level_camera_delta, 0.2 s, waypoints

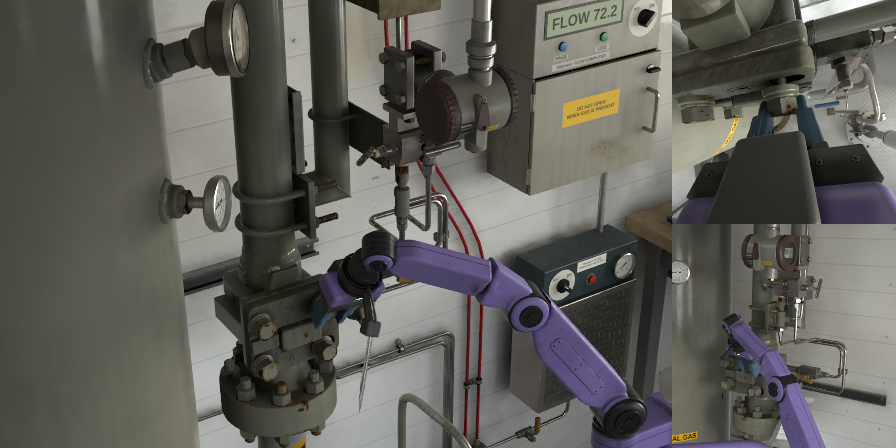R -41 977 1575, -37 80 46, 85 10 51, 31. Camera 2285, -1 46 89, 100 3 0

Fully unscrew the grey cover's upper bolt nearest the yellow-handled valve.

R502510503507501494491
